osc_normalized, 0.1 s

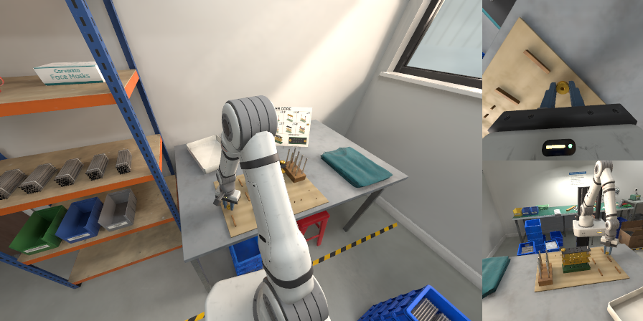R 482 89 861, 0 0 -100, 54 84 0, 24. Base. Camera 7 132 1559, 75 -17 -64, -22 -98 0

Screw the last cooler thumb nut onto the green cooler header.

[0.009, -0.018, 0.093, 0.000, -0.002, 0.102, 0.71, 0.000, 0.000, 0.000]
